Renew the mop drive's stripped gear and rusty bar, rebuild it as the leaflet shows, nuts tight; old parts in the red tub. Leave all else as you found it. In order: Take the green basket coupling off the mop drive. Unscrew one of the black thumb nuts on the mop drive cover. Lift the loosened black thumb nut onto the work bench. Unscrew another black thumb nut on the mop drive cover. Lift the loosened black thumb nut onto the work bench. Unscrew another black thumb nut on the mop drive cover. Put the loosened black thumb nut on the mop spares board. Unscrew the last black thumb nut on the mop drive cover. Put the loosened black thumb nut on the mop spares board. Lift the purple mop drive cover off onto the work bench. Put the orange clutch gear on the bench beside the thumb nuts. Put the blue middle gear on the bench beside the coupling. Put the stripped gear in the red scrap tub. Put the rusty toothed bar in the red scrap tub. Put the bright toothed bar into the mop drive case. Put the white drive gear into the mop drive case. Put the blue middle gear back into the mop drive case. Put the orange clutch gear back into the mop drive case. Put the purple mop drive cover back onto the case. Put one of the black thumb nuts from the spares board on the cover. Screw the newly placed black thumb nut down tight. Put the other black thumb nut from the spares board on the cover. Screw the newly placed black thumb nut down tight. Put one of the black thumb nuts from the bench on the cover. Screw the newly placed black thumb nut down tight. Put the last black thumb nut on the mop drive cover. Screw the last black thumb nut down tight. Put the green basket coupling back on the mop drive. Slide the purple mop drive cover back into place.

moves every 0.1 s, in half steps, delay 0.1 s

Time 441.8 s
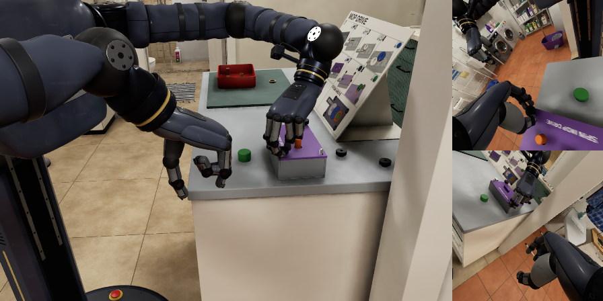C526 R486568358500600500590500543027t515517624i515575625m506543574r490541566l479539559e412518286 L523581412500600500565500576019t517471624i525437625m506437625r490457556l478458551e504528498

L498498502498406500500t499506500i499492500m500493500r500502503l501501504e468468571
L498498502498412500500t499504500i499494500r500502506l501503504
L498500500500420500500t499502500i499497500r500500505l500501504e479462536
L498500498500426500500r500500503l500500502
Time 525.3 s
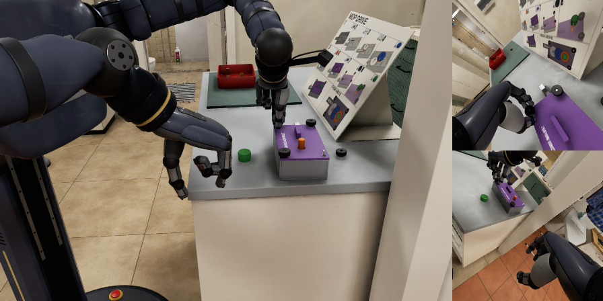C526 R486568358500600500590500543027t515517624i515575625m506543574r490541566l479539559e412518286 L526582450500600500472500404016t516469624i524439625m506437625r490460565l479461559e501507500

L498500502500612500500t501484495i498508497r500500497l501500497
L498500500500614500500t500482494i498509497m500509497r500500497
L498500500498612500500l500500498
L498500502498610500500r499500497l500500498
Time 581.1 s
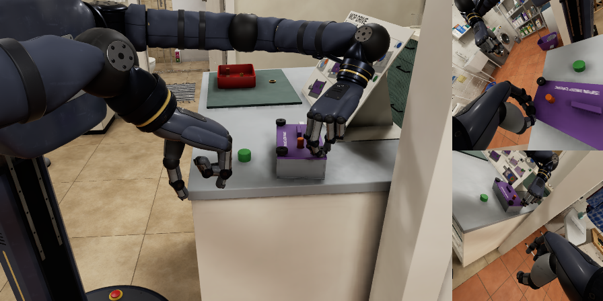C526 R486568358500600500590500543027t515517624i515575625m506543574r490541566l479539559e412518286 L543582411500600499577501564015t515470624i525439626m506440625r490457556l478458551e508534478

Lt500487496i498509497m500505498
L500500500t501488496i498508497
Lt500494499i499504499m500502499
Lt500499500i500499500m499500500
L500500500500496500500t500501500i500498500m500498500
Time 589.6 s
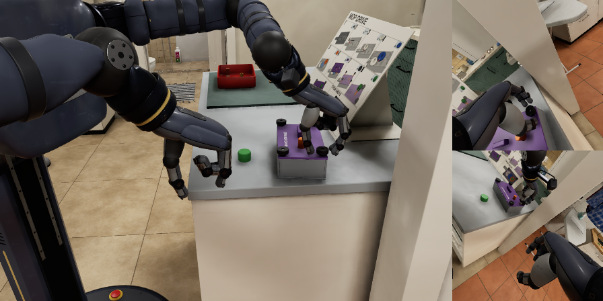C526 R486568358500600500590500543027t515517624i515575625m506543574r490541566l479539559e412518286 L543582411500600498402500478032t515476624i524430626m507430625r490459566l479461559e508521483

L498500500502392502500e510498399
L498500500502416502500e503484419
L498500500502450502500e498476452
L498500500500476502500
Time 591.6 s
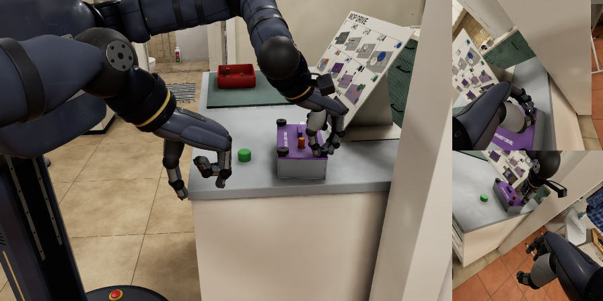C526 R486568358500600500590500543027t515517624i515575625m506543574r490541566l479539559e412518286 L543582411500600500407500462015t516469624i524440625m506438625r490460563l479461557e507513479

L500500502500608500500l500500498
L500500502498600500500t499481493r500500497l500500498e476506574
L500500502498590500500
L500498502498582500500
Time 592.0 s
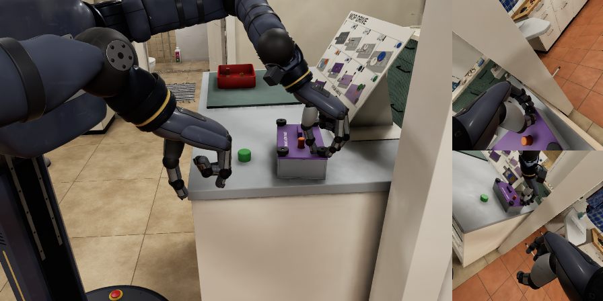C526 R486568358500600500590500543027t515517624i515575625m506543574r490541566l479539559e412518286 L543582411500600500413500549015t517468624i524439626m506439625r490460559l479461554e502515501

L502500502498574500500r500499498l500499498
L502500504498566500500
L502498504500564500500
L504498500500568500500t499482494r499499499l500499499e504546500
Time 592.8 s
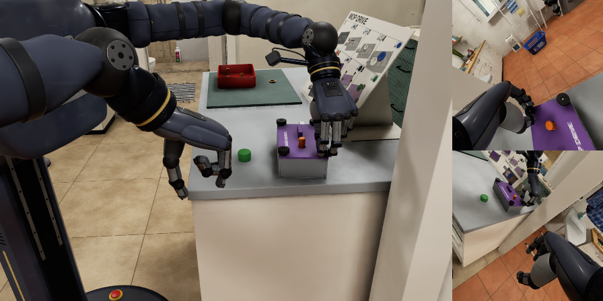C526 R486568358500600500590500543027t515517624i515575625m506543574r490541566l479539559e412518286 L544582412500600501504499600015t516469624i523440626m506438625r490458556l478459551e503533498

L500500498500610502500t499481494i499510497m500510496
L500500498500608502500
L498498498500570500500
L498498498502526500500m500509496
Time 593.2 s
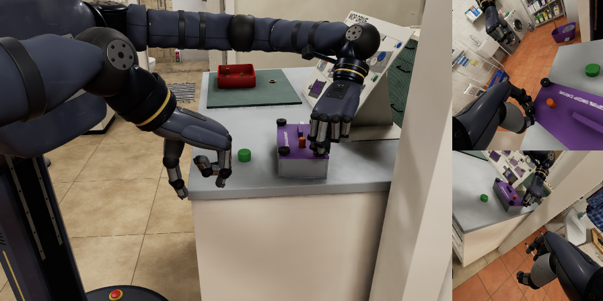C526 R486568358500600500590500543027t515517624i515575625m506543574r490541566l479539559e412518286 L544582411500600499573501568014t515469624i524441626m506439625r490457556l478459551e508535479

hold
hold
hold
hold
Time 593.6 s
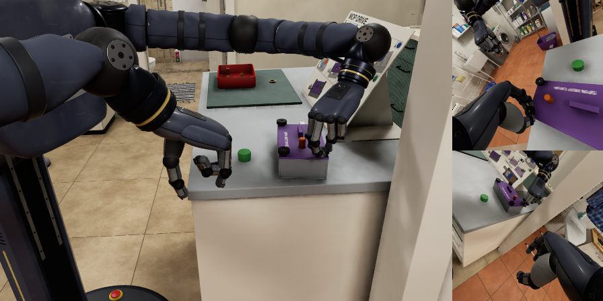C526 R486568358500600500590500543027t515517624i515575625m506543574r490541566l479539559e412518286 L543582411500600500576500564014t513469624i524441626m506438626r490457556l478459551e508535477

Lt501489497i499505498m500506498
L500498500500498500500t500499500i500501500m500501500
L500500500500496500500t500501500i500499500m500499500
L500500500500488500500t500502500i500497500m500497500
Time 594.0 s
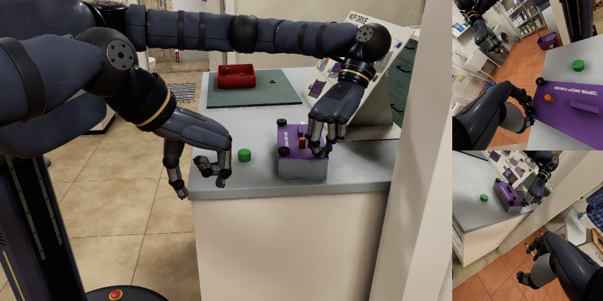C526 R486568358500600500590500543027t515517624i515575625m506543574r490541566l479539559e412518286 L543582411500600500576500565016t513470625i525440626m506437626r490457556l478459551e508535478

L500500500500450500500t500503500i500496500m500496500e491498559
L500500502500412500500t500507500i500490500m500493500r500501502l500501501
L500500504500398500500t501507499i499490499m500494499r500501504l500501503
L498498502498398498500t502504500i499494500l501502507
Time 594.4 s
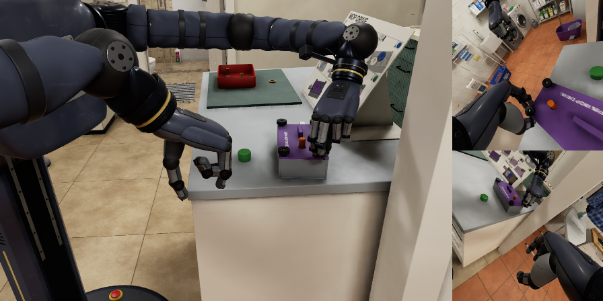C526 R486568358500600500590500543027t515517624i515575625m506543574r490541566l479539559e412518286 L544582412500600501539499592028t513475625i525433626m506432626r490458557l478459551e505535494

L496498498498408498500t502501500i499498500r500501506e474480572
L498500498498418500500t501499500l500500503
L500500498498422500500r500500503l500500502
L500500498498424500500r500500502l500500502
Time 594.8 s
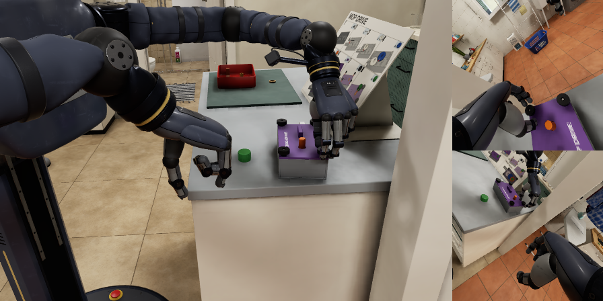C526 R486568358500600500590500543027t515517624i515575625m506543574r490541566l479539559e412518286 L544582412500600501472499596033t515477624i524429626m506429625r490459563l478460557e501531505

L498500500500424500500r500500502
L498498500500420500500
L500500498500416500500r500500502
L502500496500410500500
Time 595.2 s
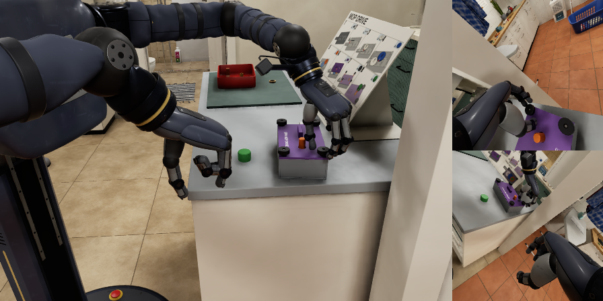C526 R486568358500600500590500543027t515517624i515575625m506543574r490541566l479539559e412518286 L543582412500600500423500564033t515477624i524429626m506429625r490459565l478461559e501529504

L502500498500402500500
L502500498500396500500
L500500498502392500500
L500500498502392502500e522506400
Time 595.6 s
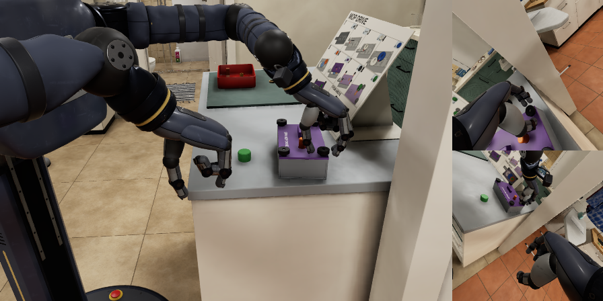C526 R486568358500600500590500543027t515517624i515575625m506543574r490541566l479539559e412518286 L544582411500600499400500494033t515477624i524429626m506429625r490459566l479461559e507531488

L500502498502392502500e516488400
L500502500502396502500e512460401
Re500504500 L498500500504422502500e504456425
L498496500502454502500e500468454
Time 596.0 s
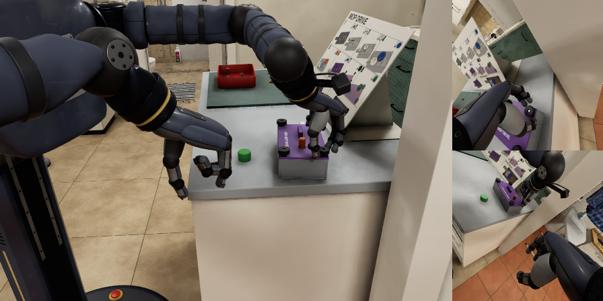C526 R486568358500600500590500543027t515517624i515575625m506543574r490541566l479539559e412518286 L544582411501600499433500426033t515477624i524429626m506429625r490459566l479461559e509525469

L498498500500480502500
hold
L500500502
hold
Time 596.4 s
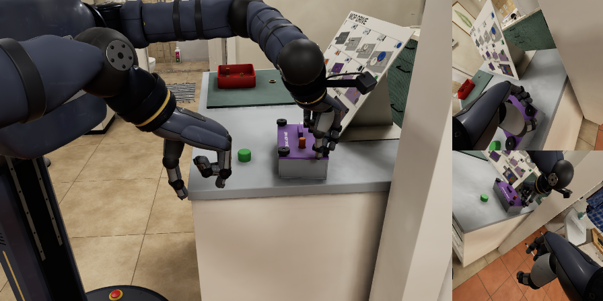C526 R486568358500600500590500543027t515517624i515575625m506543574r490541566l479539559e412518286 L544582411500600500444500417033t515477624i524429626m506429625r490459566l479461559e509523467

Lt500498500i500504500m500503500
Lt500496500i500506500m500504500
Li500506500m500504500e500486496
L500500500500502500500t500496500i500506499m500505500
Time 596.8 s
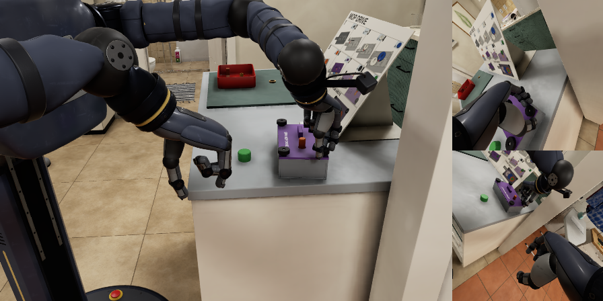C526 R486568358500600500590500543027t515517624i515575625m506543574r490541566l479539559e412518286 L544582411500600500444500417027t515474624i524433626m506432625r490459566l479461559e509522467

Lt500497500i500506499m500504500e500486496
Lt500497500i500505500m500505500e500486496
L500500500500502500500t500497500i500499500m500505500e498480500
Lt500501500m500505500e498484500
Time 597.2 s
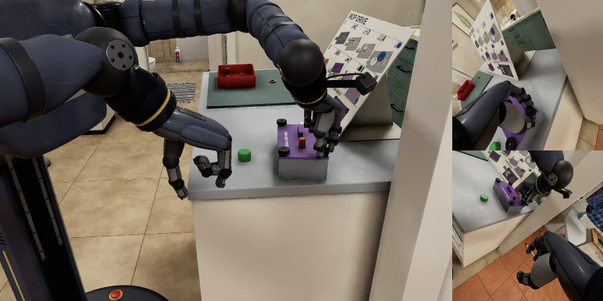C526 R486568358500600500590500543027t515517624i515575625m506543574r490541566l479539559e412518286 L544582411500600500443500418019t515472624i524438626m506437625r490459566l479461559e509519466

L498500500500506500500t500495499i499503499m500502499r500500499
L500500500500544500500t501488497i499507499m499504498r500500497l500500497e499482530
L500500500500586500500t501491498i499506499m499503498l501500497
L498500502500606500500t501490497m500504498r500500497
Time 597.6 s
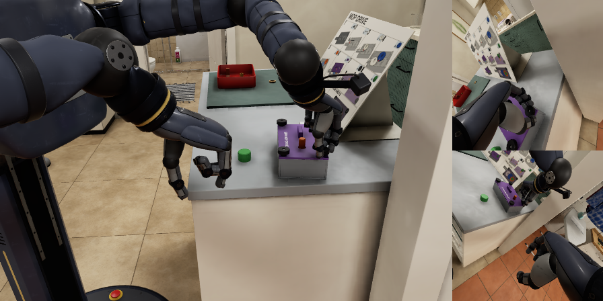C526 R486568358500600500590500543027t515517624i515575625m506543574r490541566l479539559e412518286 L544582411500600500425500434017t515470624i524438625m506438625r490459565l478461558e508515473

L498500502500610500500t500489497i499507498m500505498r500500497l501499498
L500500502498610500500t500487496i499508497l501499498
L500500502498610500500t499485496i499509497m500506498r500500497l500500498
L500498502498602500500t499483495i498510497m500506497r500500497l500500498e475504580
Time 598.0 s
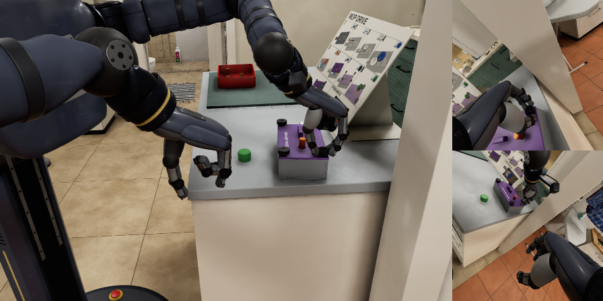C526 R486568358500600500590500543027t515517624i515575625m506543574r490541566l479539559e412518286 L544582411499600500401499512016t517469624i524439625m506439625r490459561l479460555e504516495

L500498502498592500500t499483494i498510497m500507497l500500498
L500498502498582500500r500499497l500499498
L502498502498574500500l500499498
L504498502498568500500
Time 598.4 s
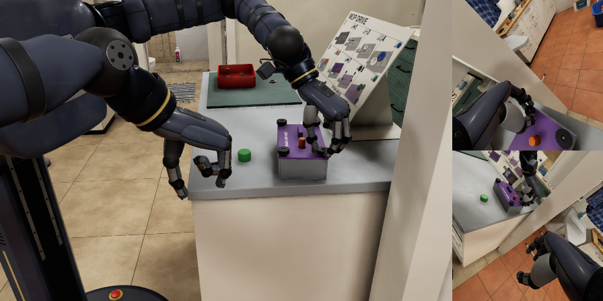C526 R486568358500600500590500543027t515517624i515575625m506543574r490541566l479539559e412518286 L543582411500600501426499567015t516469624i524438625m506439625r490459559l479460553e501517503

L504498502498566500500r499499498l500499499
L502498502500568500500
L502498500500568500500e509554487
Re500504498 L502498500500570500500e512574475
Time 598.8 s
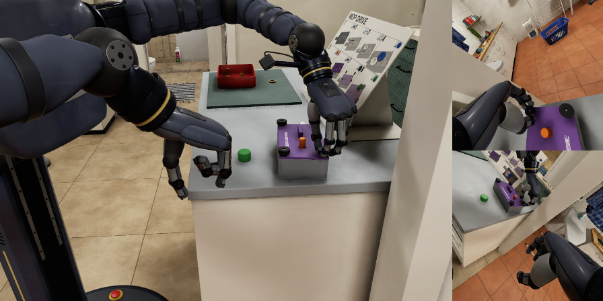C526 R486568358500600500590500543027t515517624i515575625m506543574r490541566l479539559e412518286 L544582411500600501469500595015t516469624i524439625m506439625r490458556l478458551e501521504

L502498500500582500500e516562454
Re500496500 L502500500500596502500
L500498498500606502500
L500498498500610500500
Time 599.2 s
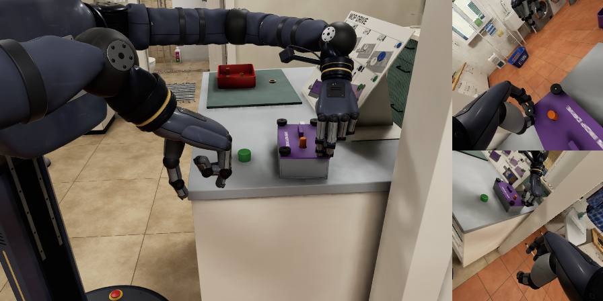C526 R486568358500600500590500543027t515517624i515575625m506543574r490541566l479539559e412518286 L544582412500600500540500592015t516469624i524439625m506439625r490458556l478458551e506534488

L498498498500578500500
L498498498500532500500
L500498502502508500500t498485495m500506497r500499500
Lt497490497i498508497m500504498
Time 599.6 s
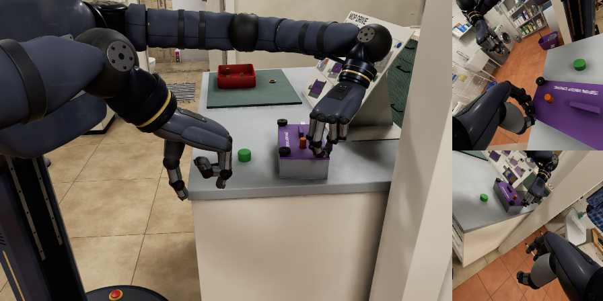C526 R486568358500600500590500543027t515517624i515575625m506543574r490541566l479539559e412518286 L544582411500600499576501565015t516469624i524439625m506439625r490458556l478458551e508534477

hold
Lt499491498i499507498
Lt500495499i500503499m500502499
Lt501499500i500499500m500499500
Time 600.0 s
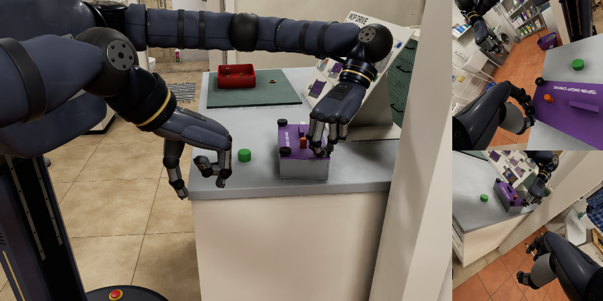C526 R486568358500600500590500543027t515517624i515575625m506543574r490541566l479539559e412518286 L544582411500600500577500564016t514470624i524439625m506438625r490457556l478458551e508534477

L500498500500496500500t501501499i500498500m500498500
L498498500500492500500t501502499i500497500m500497500
L498500500500464500500t500503500i500496500m500496500
L500500500500422500500t500506500i500493500m500494500r500501502l500501501
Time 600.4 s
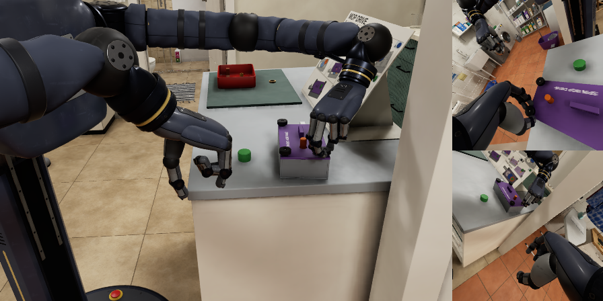C526 R486568358500600500590500543027t515517624i515575625m506543574r490541566l479539559e412518286 L544582411500600500575500567020t514472624i524437625m506436625r490457556l478458551e508534478

L498500502500400500500t500506501r500500504l500500503e477498604
L498498504500396498500t501503500m500497500r500501504l500501503
L498498502498404498500r500502507l501502506
L498498498498414500500t500499500e480472554
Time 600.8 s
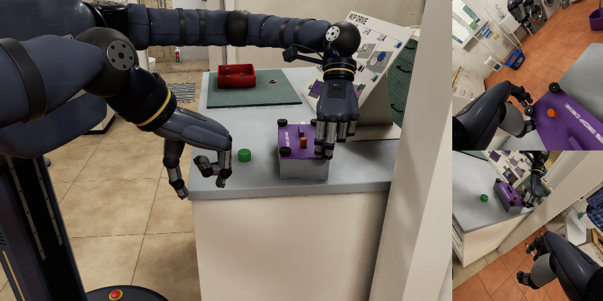C526 R486568358500600500590500543027t515517624i515575625m506543574r490541566l479539559e412518286 L544582412500600501508499600032t515477624i524430625m506430625r490458560l478459554e503533501

L498500498498420500500l500500503
L500498498498424500500r500500502l500500502
Re500498500 L498498500498426500500e497492508
L498500500500426500500
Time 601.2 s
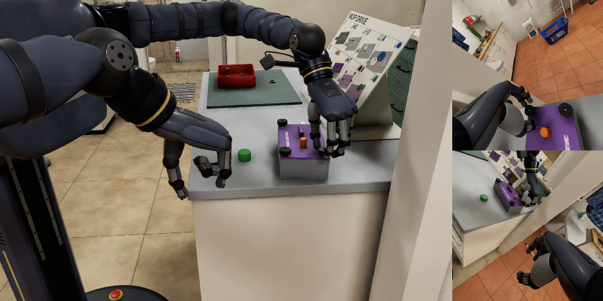C526 R486568358500600500590500543027t515517624i515575625m506543574r490541566l479539559e412518286 L544582411500600500450500587032t515477624i524430625m506430625r490460565l478460559e500528506

L500500498500420500500
L502500496500412500500
L500500498500406500500
L500500498502398500500
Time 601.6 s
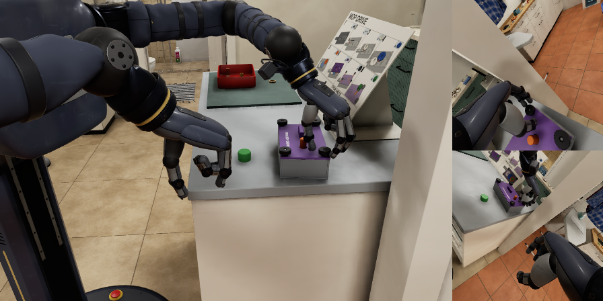C526 R486568358500600500590500543027t515517624i515575625m506543574r490541566l479539559e412518286 L544582411500600500412500548032t515477624i524430625m506430625r490460566l478461559e502528502

L502500500502394500500e527502413
L502500498502392500500
L500500498502390502500e518504400
L498502498502392502500e513480397
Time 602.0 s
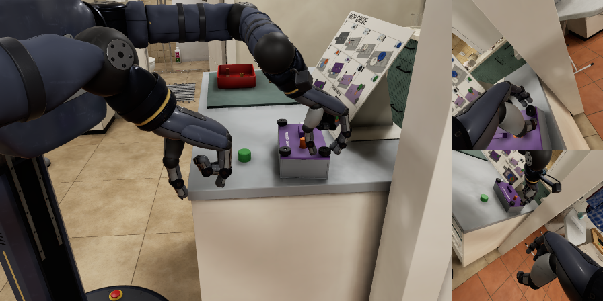C526 R486568358500600500590500543027t515517624i515575625m506543574r490541566l479539559e412518286 L544582411500600499407500462032t515477624i524430625m506430625r490460566l478461559e508529479

Re500502500 L498500500502410502500e505462415
Re500502500 L498498500502442500500e501466446
L498498502502472500500
hold
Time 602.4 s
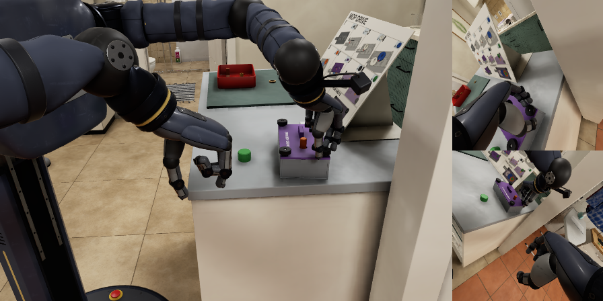C526 R486568358500600500590500543027t515517624i515575625m506543574r490541566l479539559e412518286 L544582411501600499440500420032t515477624i524430625m506430625r490460566l478461559e509524468

L500500502500498502500
hold
hold
Lt500496500i500505500m500504500e500486496
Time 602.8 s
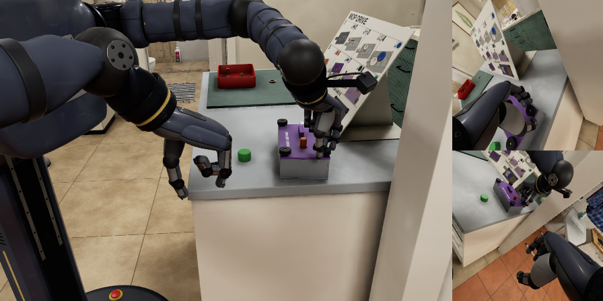C526 R486568358500600500590500543027t515517624i515575625m506543574r490541566l479539559e412519286 L544582411500600500444500417032t515477624i524430625m506430625r490460566l478461559e509524467

L500500500500502500500
Lt500496500i500505500m500504500e500486496
Lt500497500i500505500m500504500
L500498500500502500500t500497500i500505500m500504500e498482500
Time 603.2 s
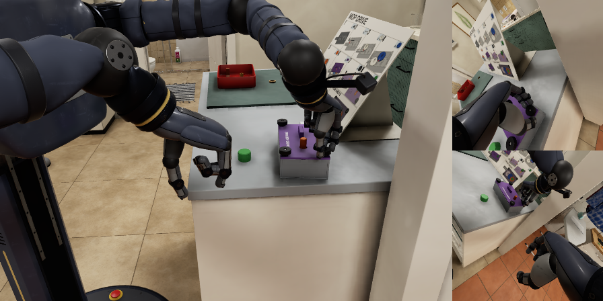C526 R486568358500600500590500543027t515517624i515575625m506543574r490541566l479539559e412519286 L544582411500600500443500418023t515473624i524435625m506434625r490460566l478461559e509521466

Lt500497500i500505500m500504500e498480500
L498500498500502500500t500496500i499500499m500504500
L498500498500510500500t500498500i499503499m500501500e498482502
L500500500500546500500t501491497i499507498m500504498r500500498l501500499
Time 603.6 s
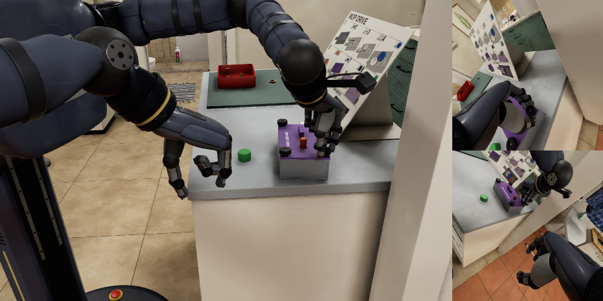C526 R486568358500600500590500543027t515517624i515575625m506543574r490541566l479539559e412519286 L544582411500600500441500419018t515471624i524437625m506438625r490460566l478461559e508517466

L500500500500586500500t501485495i498511497m500507496r500500497l501500497
L498500502500604500500t501488496i499508497m500506497
L498500502500606500500t501486496i498509497r500500497
L500498502500606500500t501485496i498510497m500507498r500500497l501500498
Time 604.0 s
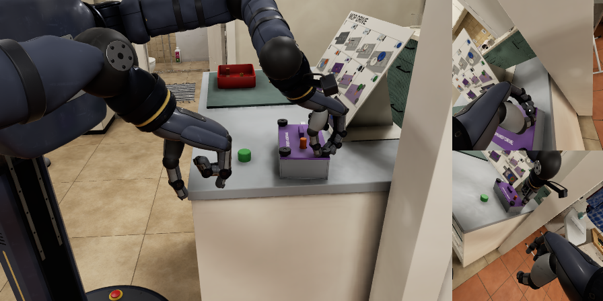C526 R486568358500600500590500543027t515517624i515575625m506543574r490541566l479539559e412519286 L544582411500600500405500470016t515469624i524438625m506439624r490460563l479461557e507515484

L500498502498604500500t501483495i498511497l501499498
L500498502498598500500t501482494m500508497r500500497l500500498e476504576
L500500502500592500500l500500498
L500500502500584500500i498512496r500499497l500500498
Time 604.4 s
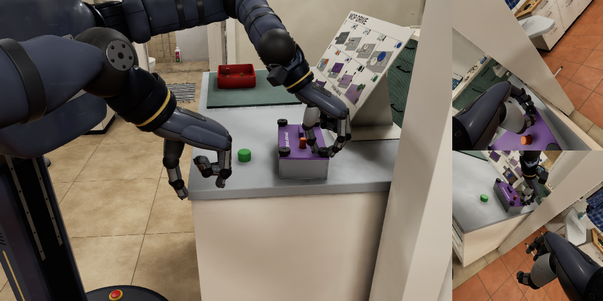C526 R486568358500600500590500543027t515517624i515575625m506543574r490541566l479539559e412519286 L544582411500600501411500545016t515469624i524438626m506439625r490460560l479460554e502516500

L500500502498574502500
L502500502498568502500
L504498502498566500500r500499498l500499499
L504498502498566500500
